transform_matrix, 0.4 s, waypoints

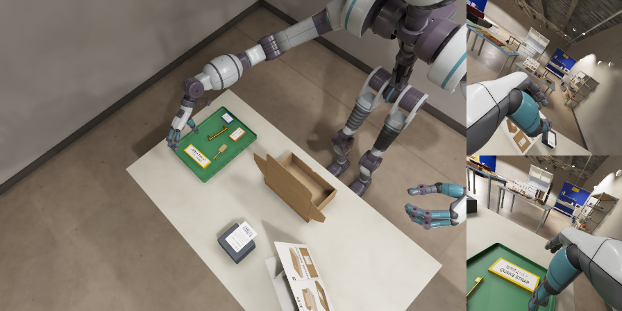R 798 -526 883, 19 20 -96, 97 9 21, 119, tips 21 -14 152, 30 130 154, 6 130 154. L 563 375 1341, 45 -81 -38, -89 -46 -6, 32, tips 21 -32 153, 30 -84 155, 6 -85 154. Base. Camera 1093 352 2291, -25 -41 -88, -74 67 -10
right matrix: -0.124 0.974 0.189 0.798 0.976 0.086 0.198 -0.526 0.177 0.209 -0.962 0.883; gripper: 0.119; thumb: 0.021 -0.014 0.152; index: 0.030 0.130 0.154; middle: 0.006 0.130 0.154
left matrix: 0.130 -0.885 0.447 0.563 -0.363 -0.462 -0.809 0.375 0.923 -0.057 -0.381 1.341; gripper: 0.032; thumb: 0.021 -0.032 0.153; index: 0.030 -0.084 0.155; middle: 0.006 -0.085 0.154
base: 0.000 0.000 0.000

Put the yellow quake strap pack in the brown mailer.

right matrix: 0.028 0.998 0.052 0.793 0.807 -0.053 0.588 -0.485 0.590 0.026 -0.807 0.886; middle: 0.006 0.130 0.155
left matrix: 0.130 -0.885 0.446 0.563 -0.362 -0.462 -0.810 0.375 0.923 -0.056 -0.381 1.341; thumb: 0.021 -0.031 0.153
